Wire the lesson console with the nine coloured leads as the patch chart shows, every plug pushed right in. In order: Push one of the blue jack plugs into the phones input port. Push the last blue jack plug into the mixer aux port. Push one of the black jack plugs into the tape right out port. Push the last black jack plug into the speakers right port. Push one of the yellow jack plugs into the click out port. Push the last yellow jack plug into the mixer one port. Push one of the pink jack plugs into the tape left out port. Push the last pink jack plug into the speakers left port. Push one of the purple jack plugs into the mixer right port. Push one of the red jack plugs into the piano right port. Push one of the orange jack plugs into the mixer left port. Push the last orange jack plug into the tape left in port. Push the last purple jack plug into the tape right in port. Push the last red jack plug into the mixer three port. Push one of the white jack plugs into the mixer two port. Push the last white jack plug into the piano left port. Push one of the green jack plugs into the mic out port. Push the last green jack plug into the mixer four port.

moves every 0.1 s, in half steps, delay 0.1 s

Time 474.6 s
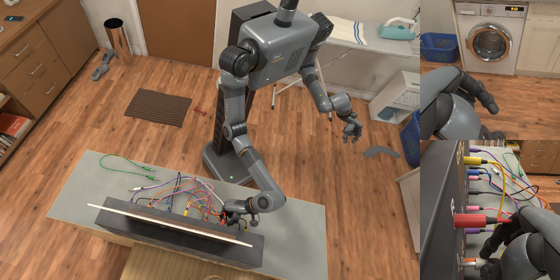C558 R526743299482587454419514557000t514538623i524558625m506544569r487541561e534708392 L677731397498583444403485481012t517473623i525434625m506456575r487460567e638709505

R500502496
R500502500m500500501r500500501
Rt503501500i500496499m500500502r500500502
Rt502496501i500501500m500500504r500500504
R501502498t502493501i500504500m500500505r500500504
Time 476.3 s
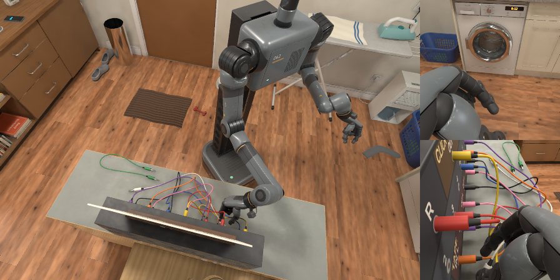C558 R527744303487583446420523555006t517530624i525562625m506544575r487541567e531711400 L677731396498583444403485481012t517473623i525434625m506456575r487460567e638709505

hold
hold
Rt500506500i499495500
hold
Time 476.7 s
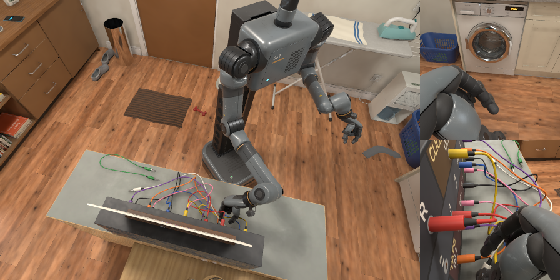C558 R527745303487583446420523556006t517530624i525562625m506544575r487541567e532711400 L678731396498583444403485481012t517473623i525434625m506456575r487460567e638709505

Rt500506500i499494500
Rt500506500i499494500
Rt500505500i499494500
Rt500505500i499494500
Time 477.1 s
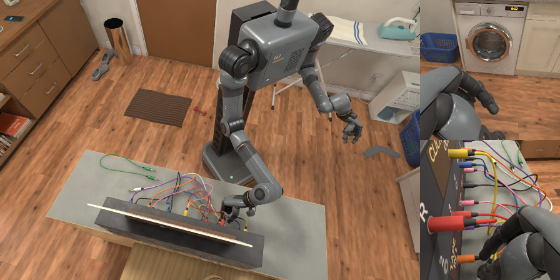C558 R527745303487583446420523556000t517537624i524556625m506544575r487541567e532711400 L677731396498583444403485481012t517473623i525434625m506456575r487460567e638709505

Rt501504499i500494498r500500499
Rt501509497i499491496m500500497r500500497
Rt501507497i499492497
Rt501504499i500495499m500500497r500500497
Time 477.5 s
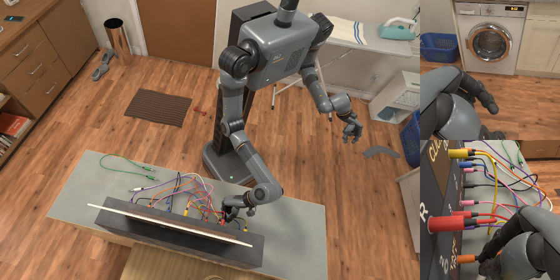C558 R527744303487583446420523556000t516541624i524551625m506544573r487541565e532711400 L677731396498583444403485481012t517473623i525434625m506456575r487460567e638709505

Rm500500497r500500497
Ri500496499m500500497
R499498497t501503499i500497499
R500498493i500498499m500500501r500500501
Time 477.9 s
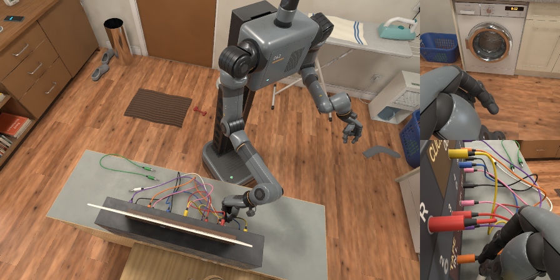C558 R527745303487583446420523556000t516540624i524551625m506544570r487541562e532711400 L677731396498583444403485481012t517473623i525434625m506456575r487460567e638709505

R499500490t501502499i500499499m500500502r500500502
R499500487t501503499m500500503r500500503
R499500487
R500500486t501504499i500501500m500500502
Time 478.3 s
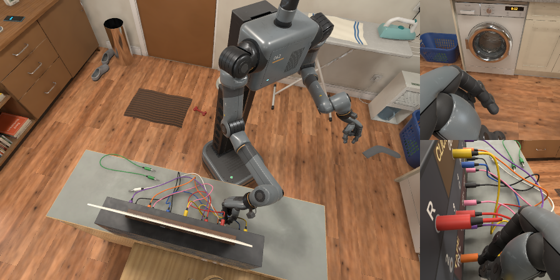C558 R527744300487583446420523556000t516539624i524549624m506544572r487541564e532710397 L678731396498583444403485481012t517473623i525434625m506456575r487460567e638709505

R500500486r500500501
R499500487m500500501
R498500492
R499498494t501513496i499491496m500500499r500500499
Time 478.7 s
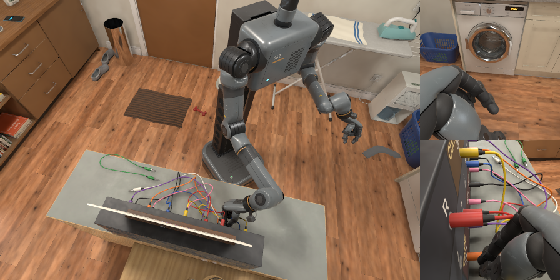C558 R527744298487583446420523556000t516539624i524549624m506544573r487541565e532709395 L678731396498583444403485481012t517473623i525434625m506456575r487460567e638709505

Rt503521492i499484492m500500497r500500497
R501500498500498500500t504523491i499482491
Rm500500497r500500497
Ri499482491m500500497r500500497
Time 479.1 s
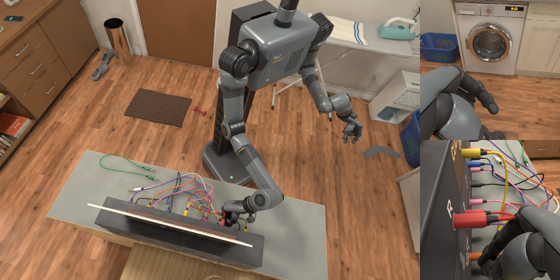C558 R527744297487583446420524555000t513543623i523547624m506544571r487541563e532709395 L677731396498583444403485481012t517473623i525434625m506456575r487460567e638709505

Rt506520493m500500497
Rm500500497r500500497
Rm500500497
Rt506519492i498481490m500500497r500501498
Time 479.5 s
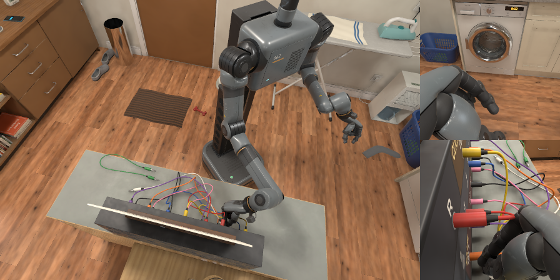C558 R527744297487583446420524555000t513544623i524548624m506544567r487541559e532709395 L677731396498583444403485481012t517473623i525434625m506456575r487460567e638709505

Rt506519492r500501498
Rm500501498
Rr500501499
Rr500501499
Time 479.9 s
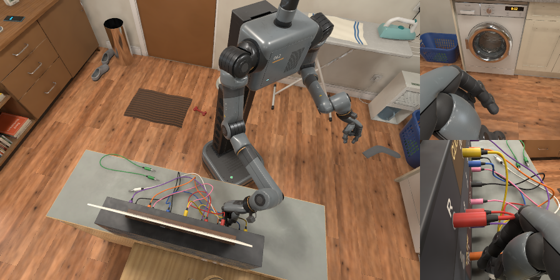C558 R527744297487583446420524555000t512548622i523543622m506545564r486542556e532709395 L677731396498583444403485481012t517473623i525434625m506456575r487460567e638709505

hold
Rt507516494
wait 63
Rt506509496i499493496m500499501r500500502
R499500497t505493500i501508501m500498506r500498506
Rt504482502i502521503m500497507r500499507
Rt503481502i502522502m500499508
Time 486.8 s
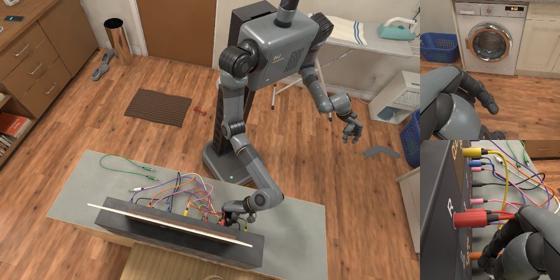C558 R527744297487583446420524555000t513543621i524549623m506543569r487541561e532709395 L678731396498583444403485481012t517473623i525434625m506456575r487460567e638709505

Rt504484502i502521502m500501506r500499505
Ri501512500r500499504
Ri501507500
hold
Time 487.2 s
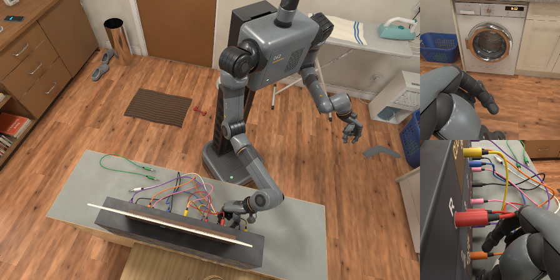C558 R527744297487583446420523555013t516528623i526571625m506544575r487540566e532709395 L678731396498583444403485481012t517473623i525434625m506456575r487460567e638709505

Ri500501500
Ri500498500
R499500502i500497500
R501498503i499496500
R501492510i500496500
R504482519i500497501
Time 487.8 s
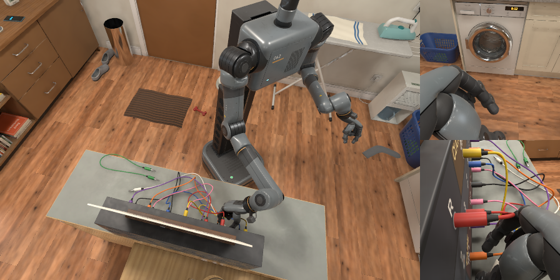C558 R527744297487583446420524555013t516527623i525569625m506544575r487540567e532709395 L678731396498583444403485481012t517473623i525434625m506456575r487460567e638709505

R506468532i500497501
R508456543
R504448557500494500500
R496448569500486500500e474516559
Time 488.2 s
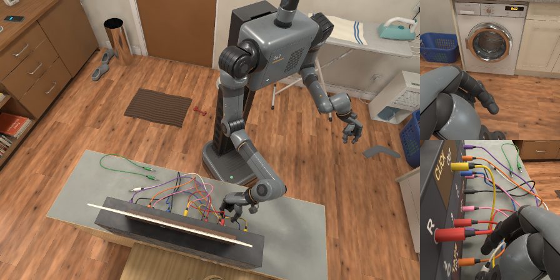C558 R528736305488583446420524554011t516527623i525565626m506544575r487540567e532711400 L677731396498583444403485481012t517473623i525434625m506456575r487460567e638709505

R486456574501478503500i500500499e457516570
R475466572502470504500
R468484560502466504500
R464500546501464503500
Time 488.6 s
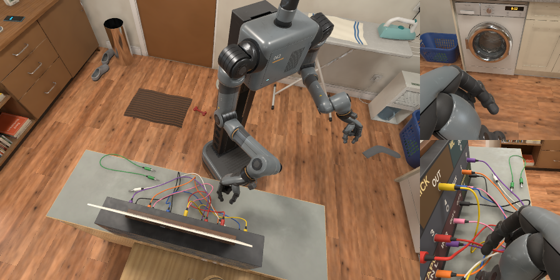C558 R524728322498583444409522535011t516527623i525565625m506544575r487540567e521715419 L677731396498583444403485481012t517473623i525434625m506456575r487460567e638709505

R463510536502464504500
R461514532502462504500e417482566
R460516529501462503500e398470563
R459518531501462503500e408462565
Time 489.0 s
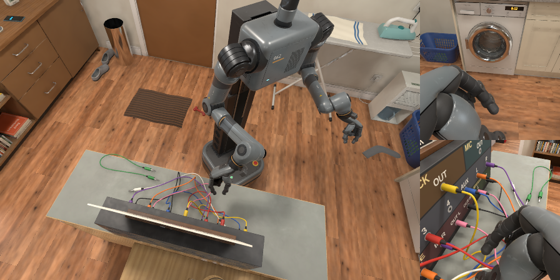C558 R516731329511584446402519509011t516527623i525565625m506544575r487540567e504711434 L678731396498583444403485481012t517473623i525434625m506456575r487460567e638709505

R459518531502464504500e436462570
R462516530501464503500e453460572
R463516528501462503500
R460516529501462506500
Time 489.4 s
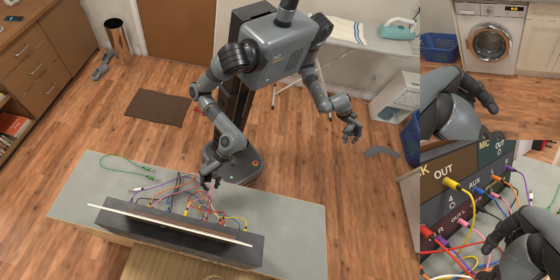C558 R509735336523585452403516482011t516527623i525565625m506544575r487540567e491702449 L678731396498583444403485481012t517473623i525434625m506456575r487460567e638709505

R460516529501462506500
R461518527501464503500
R469514523501470503500
R478510516501478503500
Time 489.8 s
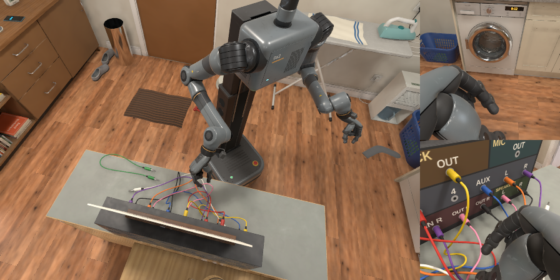C558 R501739342532586460411514457011t516527623i525565625m506544575r487540567e482690459 L677731396498583444403485481012t517473623i525434625m506456575r487460567e638709505

R489506510
hold
R500500500500500500500
hold
R501500498t500502500i500499500
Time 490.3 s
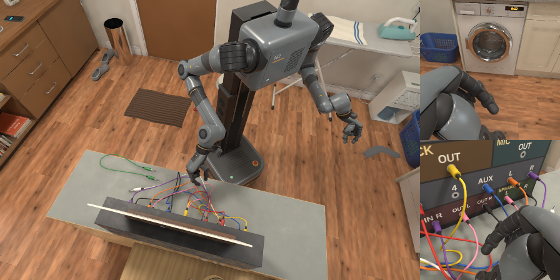C558 R500739343534586462413513453011t516527623i525565625m506544575r487540567e480687461 L678731396498583444403485481012t517473623i525434625m506456575r487460567e638709505

R512504489498504499500e501512487
R527512477497508498500t501508498i499493498m500500498r500500498
R543518463495512497500t501500500i500500501m500499500r500499500
R553522455496514495500t501506499i500495499m500500499r500500499
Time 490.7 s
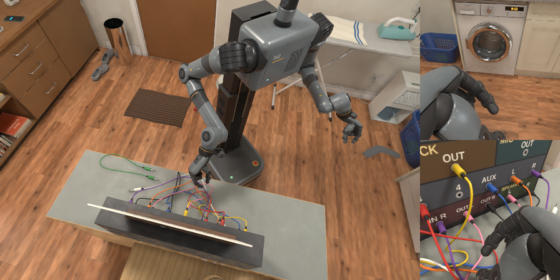C558 R505742339533585458411513457004t517532622i525561624m506544574r487540566e484693456 L677731396498583444403485481012t517473623i525434625m506456575r487460567e638709505

R557522451496514495500t500497501i500502501m500500501r500500501e542554446
R557524451493514496500t500502500i500497499m500500499e544548447
R548524455493514496500t499497501i500502501m500500501e542542449
R536524459495512497500
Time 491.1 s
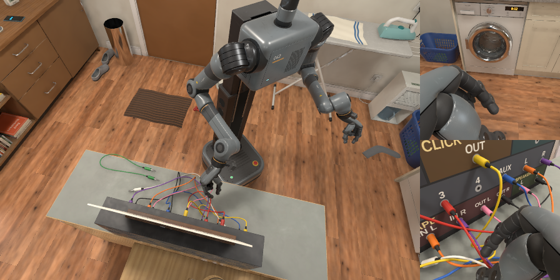C558 R516746328531582451407515466004t517532623i525561624m506544574r487540567e493704445 L678731396498583444403485481012t517473623i525434625m506456575r487460567e638709505

R514524464
R493524470500502500500
R482524472
R483522475t500501500
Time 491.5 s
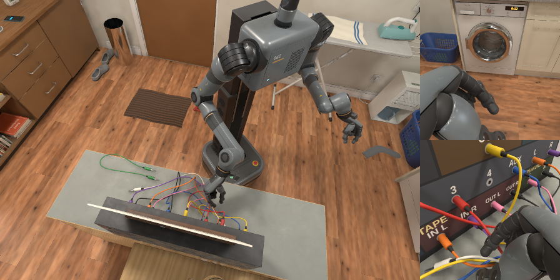C558 R517751321530581450406515469007t517530624i525562625m506544575r487540567e496707440 L678731396498583444403485481012t517473623i525434625m506456575r487460567e638709505

R490520479
R495520485
R501520487
R505520489
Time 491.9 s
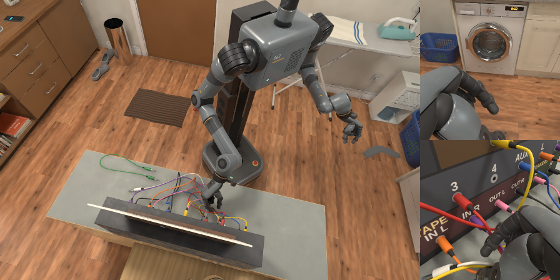C558 R516756317530581450406515469006t517531624i525562625m506544575r487540567e497708435 L678731396498583444403485481012t517473623i525434625m506456575r487460567e638709505

R504518493
R503514495i500499500
R502508497
Re495498497
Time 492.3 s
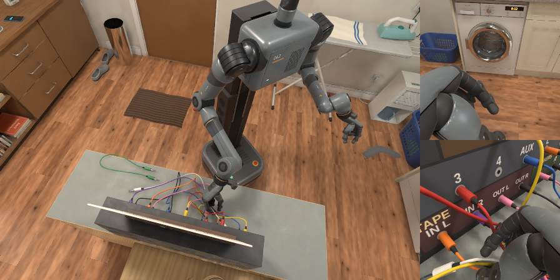C558 R516759316530581450406515469005t517531624i525561625m506544575r487540567e498709434 L677731396498583444403485481012t517473623i525434625m506456575r487460567e638709505

hold
Ri500501500
R500502500498500499500t500502500i500499500
R498508496490496494500t500505499i499495499m500500499
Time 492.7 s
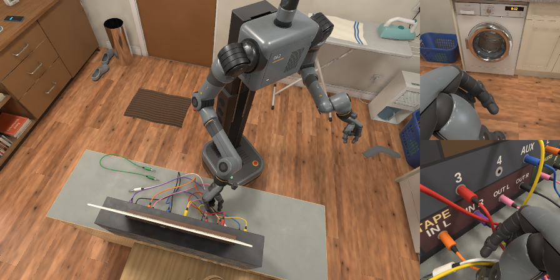C558 R516759316530581449406515469005t517531624i525561625m506544575r487540567e497709434 L677731396498583444403485481012t517473623i525434625m506456575r487460567e638709505

R496514495480492487500t500501500i500499500
R495510497483494489500
hold
Rm500500501
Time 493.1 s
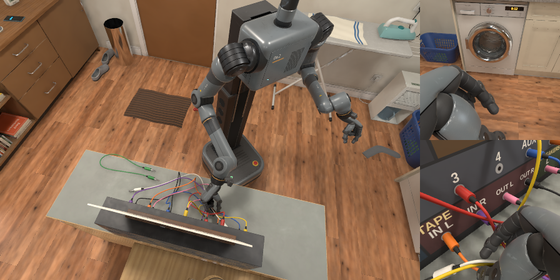C558 R516760315537573443408518464002t517533623i525559625m506544574r487540567e496708437 L677731396498583444403485481012t517473623i525434625m506456575r487460567e638709505

hold
Ri500501500
R501500498508500503500
R499498497516500508500
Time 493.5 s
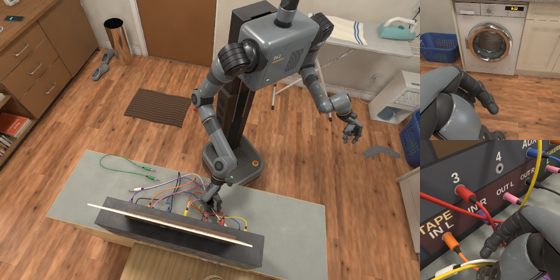C558 R516760315536575444408518465003t517532624i525560625m506544575r487540567e496708436 L678731396498583444403485481012t517473623i525434625m506456575r487460567e638709505

R499498494520500513500
R500498493519500512500i500501501
R500498496512500508500e496500476
hold
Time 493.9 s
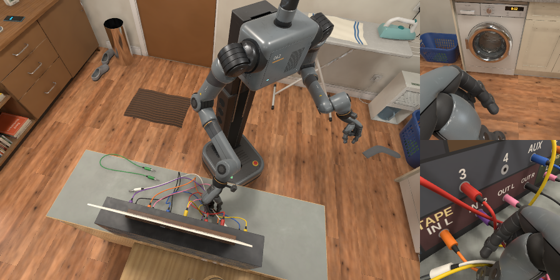C558 R516760314530583453407515466003t517532624i525561625m506544575r487540567e496708432 L678731396498583444403485481012t517473623i525434625m506456575r487460567e638709505

R500498500
Rt500502500i500496500
Rt500505500i499493499
Rt500505500i499493499
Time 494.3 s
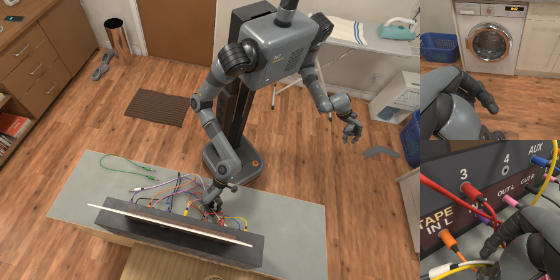C558 R516760314529584454407514467000t517534624i524557625m506544575r487540567e496708430 L677731396498583444403485481012t517473623i525434625m506456575r487460567e638709505

Rt500505500i499493500
Rt500505500
Rt500506500i500494499
Rt500507499i500494498
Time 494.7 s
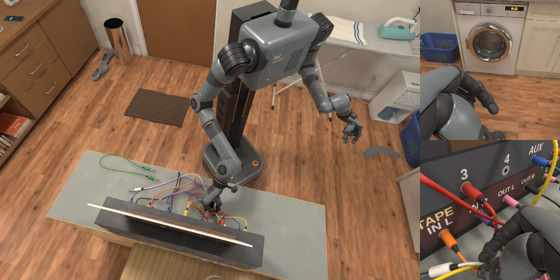C558 R516760314529584454407514467000t517537625i524553626m506544575r487540567e496708430 L677731396498583444403485481012t517473623i525434625m506456575r487460567e638709505

Rt500508499i500496499
Rt500508498i499493498m500500499
Rt501512496i499489496m500500497r500500497
Rt501515495i499485494
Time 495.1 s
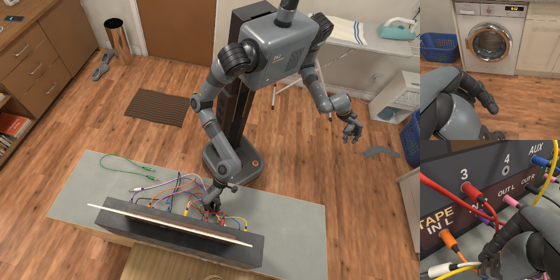C558 R516760314529584454407514467000t517539625i524553626m506544574r487540566e496708430 L677731396498583444403485481012t517473623i525434625m506456575r487460567e638709505

R500502500m500500497r500500497
Rm500500497r500500497
Rt501515495m500500497r500500497
Rm500500497r500500497
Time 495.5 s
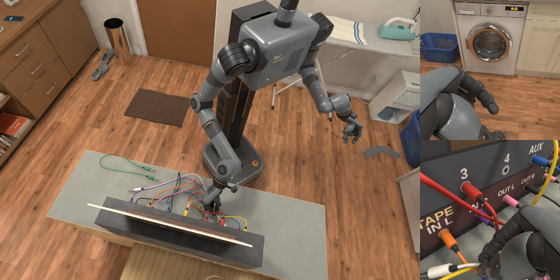C558 R516760314529584454407514466000t517539625i524552625m506544570r487540562e496708430 L677731396498583444403485481012t517473623i525434625m506456575r487460567e638709505

Rm500500497r500500497
Rm500500497
Rm500500497r500501498
Rm500500497r500501498
